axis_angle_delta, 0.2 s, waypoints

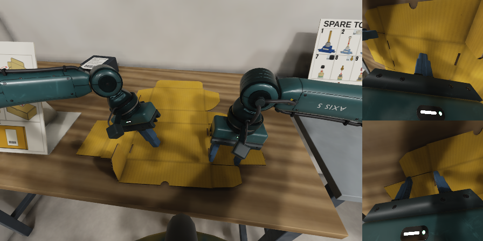R 386 -112 38, 1 12 -99, 8 99 12, 56. L 441 74 37, -4 -42 -91, 26 87 -42, 0. Base. Head 0 42. Camera 113 0 414, 74 0 -67, 0 -100 0

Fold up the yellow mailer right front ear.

right position: -1.2 -1.3 -0.7; rotation: -0.95 0.31 0.01 1.4
left position: -0.2 0.0 -0.3; rotation: -0.11 0.96 0.26 0.1; gripper: 0.0
